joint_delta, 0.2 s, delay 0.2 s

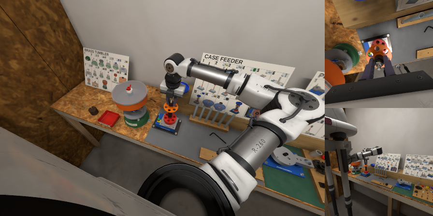R joints 40 102 -87 116 102 -87 76, 655 143 206, 0 0 -100, 1 -100 0, 26. Torso joints 665. Base. Camera 241 29 670, 60 24 -77, 37 -93 0

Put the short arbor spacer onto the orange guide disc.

R500496495502492503502511 B500500500
